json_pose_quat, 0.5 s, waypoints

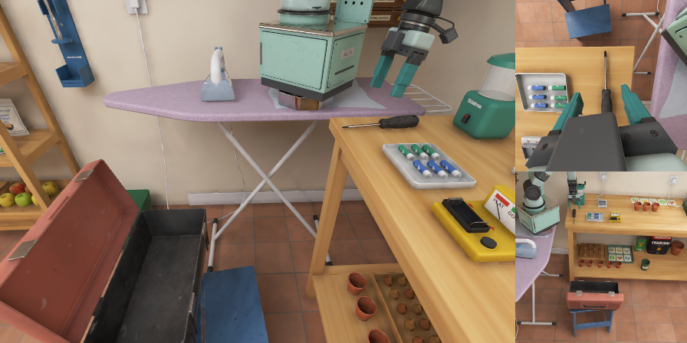R 93 290 1014, 20 -10 -97, -57 -82 -4, 70. Camera 776 490 1224, -60 -55 -59, -68 74 0
{"arm": {"position": [0.093, 0.290, 1.014], "rotation": [0.015, 0.948, -0.298, 0.112], "gripper": 0.070}}

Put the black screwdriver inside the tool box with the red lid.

{"arm": {"position": [0.036, 0.331, 1.016], "rotation": [0.001, 0.928, -0.360, 0.100]}}
